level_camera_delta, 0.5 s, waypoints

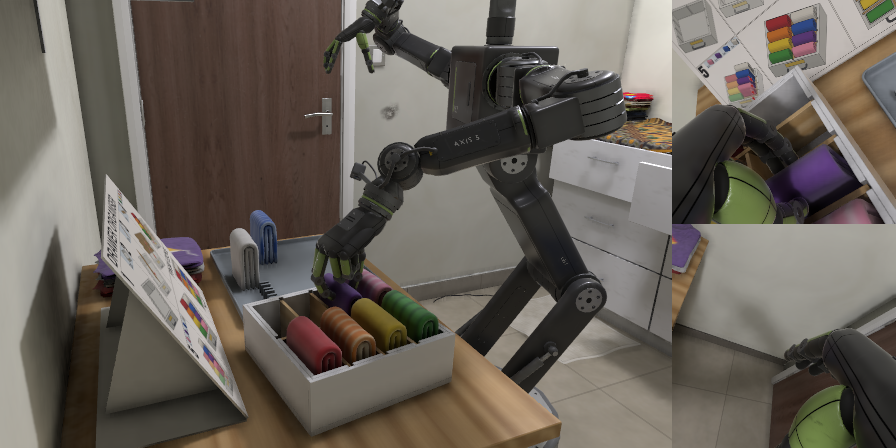R 39 63 1504, 0 100 0, -100 0 -7, 96, tips 15 -12 123, 21 106 124, 4 106 125, -13 107 122, -28 104 102. L 8 381 790, 1 100 1, 87 -1 49, 28, tips 15 -24 124, 24 -67 125, 6 -67 126, -11 -43 56, -22 -42 51. Base. Camera 488, 0 32 95, 100 0 0

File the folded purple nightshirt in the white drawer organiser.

R500500500500500500500 L500501500500500500519t500509500i500490500m500490500r500502506l501502505 B500500500
